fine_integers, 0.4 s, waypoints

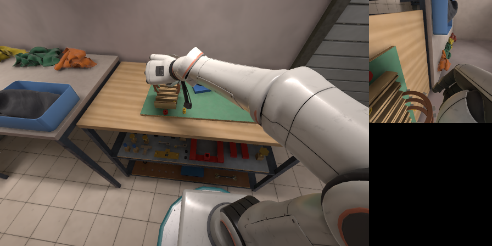R 580 306 912, 79 1 -62, -1 100 0, 97, tips 21 -16 175, 22 144 178, 9 62 105, -14 57 93, -30 55 84. Base. Head 5 52. Camera 16 164 1313, 62 6 -78, 9 -100 0
57979,30576,91150,-138,22346,33,9736,2133,-1583,17515,2167,14369,17773,888,6197,10522,-1368,5693,9341,-2997,5524,8441,0,0,0,926,9001

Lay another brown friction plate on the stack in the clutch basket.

59556,30857,86373,-132,22352,90,9741,2135,-1539,17489,2165,14854,17591,889,6199,10534,-1375,5708,9355,-3028,5605,8353,-2,-4,1,926,9001
